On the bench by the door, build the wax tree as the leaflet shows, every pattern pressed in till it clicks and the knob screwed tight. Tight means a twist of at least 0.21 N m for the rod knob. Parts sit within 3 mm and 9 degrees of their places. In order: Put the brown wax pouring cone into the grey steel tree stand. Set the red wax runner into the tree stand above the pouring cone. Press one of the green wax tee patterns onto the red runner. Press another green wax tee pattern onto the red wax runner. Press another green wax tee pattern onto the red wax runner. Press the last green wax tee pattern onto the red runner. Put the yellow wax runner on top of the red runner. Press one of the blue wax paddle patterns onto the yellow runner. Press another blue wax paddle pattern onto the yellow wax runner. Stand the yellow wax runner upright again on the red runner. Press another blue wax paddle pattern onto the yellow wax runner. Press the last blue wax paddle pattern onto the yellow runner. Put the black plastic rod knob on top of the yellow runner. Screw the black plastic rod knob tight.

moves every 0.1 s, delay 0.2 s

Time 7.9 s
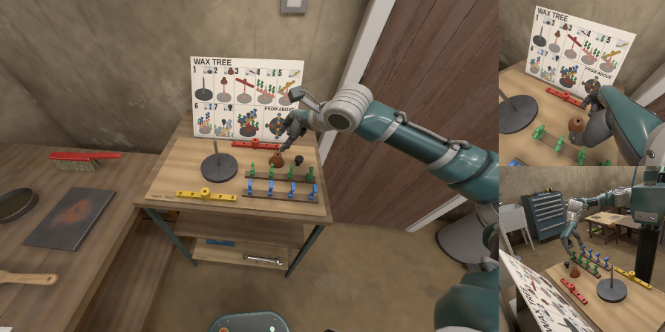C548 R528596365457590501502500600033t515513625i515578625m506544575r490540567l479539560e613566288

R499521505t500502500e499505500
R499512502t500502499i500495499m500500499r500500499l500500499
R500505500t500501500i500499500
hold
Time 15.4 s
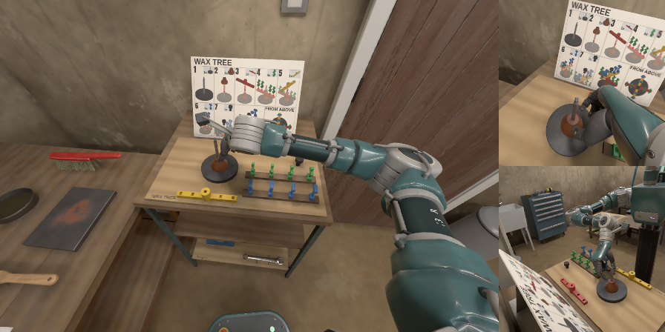C548 R482605362456589506513499599021t515522624i515572625m506543574r490540566l479539560e580574315

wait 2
Rt500499501i500502501m500500501
Rt500492502i501510502m499500509
Rt500480502i502518502m498513534
Rt500473499i505527499m497541547
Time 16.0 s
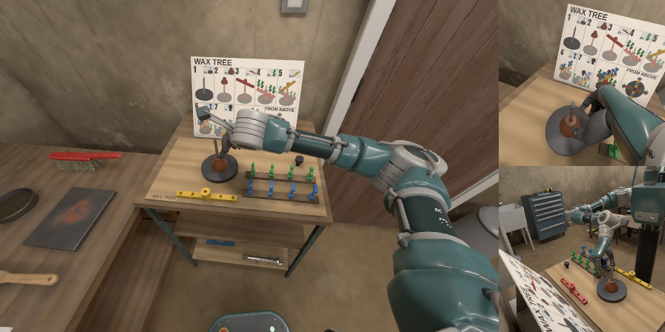C548 R482602362456590506513499599022t515521624i515573625m506543574r490540566l479539560e581573315

Rt501475497i507523497m500554539
Ri506514497m502544516
Rm502527502
Rm501513499
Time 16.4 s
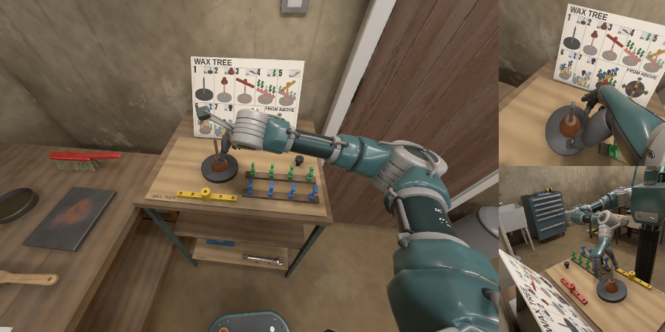C548 R482602362456590506513499599080t515495625i520601626m504579623r490540566l479539560e581573315

hold
hold
R504499504500503500500t499511501i500494501m500493500
R509499510500506500500t500516501i500489501m500488500
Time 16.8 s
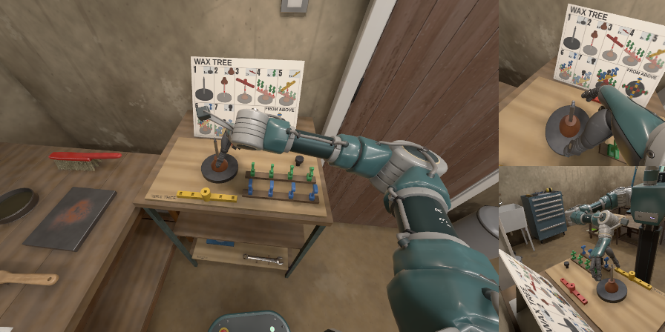C548 R482602362456590506513499599096t516488623i524605624m506606625r490540566l479539560e581573315

R516500516500511500500t500516501i500488500m500488500
R520501520500515500500t500513500i500489500m500488500e503498499
R524502523500517500500t500514500i500489500m500488500e503498499
R524503524501518500500t500513500i500488500m500488500e503499499
